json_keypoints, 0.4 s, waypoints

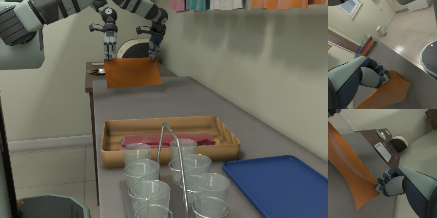R 582 51 154, 0 0 -100, 11 99 0, 0, tips 14 34 104, 19 51 104, 6 42 106, -8 36 47. L 391 76 158, 0 0 -100, 11 99 0, 0, tips 14 -36 102, 20 -46 105, 5 -44 104, -8 -36 47. Base. Camera 235 -1286 342, 27 92 -29, 96 -29 0
{"right": {"points": [582.3, 51.0, 274.4, 581.2, 40.5, 154.4, 583.4, 60.5, 154.3], "thumb": [14.0, 33.7, 104.1], "index": [18.8, 50.6, 103.8], "middle": [5.6, 42.1, 105.5], "ring": [-8.4, 35.9, 47.1]}, "left": {"points": [390.6, 75.8, 278.0, 391.7, 85.7, 158.0, 389.4, 65.8, 158.0], "thumb": [14.5, -36.0, 102.3], "index": [20.1, -46.0, 105.0], "middle": [4.6, -43.6, 103.5], "ring": [-8.4, -36.1, 46.6]}, "base": [0.0, 0.0, 0.000]}

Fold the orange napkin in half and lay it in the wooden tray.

{"right": {"points": [582.6, 50.2, 274.4, 581.5, 39.9, 154.4, 583.7, 59.8, 154.3], "thumb": [14.3, 46.7, 98.7], "index": [18.5, 47.8, 102.9], "middle": [4.6, 34.7, 101.8], "ring": [-8.4, 35.8, 47.5]}, "left": {"points": [390.8, 75.0, 278.0, 391.9, 85.0, 158.0, 389.6, 65.1, 158.0], "thumb": [14.2, -42.8, 100.0], "index": [18.8, -40.1, 102.9], "middle": [4.4, -41.6, 102.1], "ring": [-8.4, -36.2, 47.4]}, "base": [-9.6, -122.0, -0.002]}
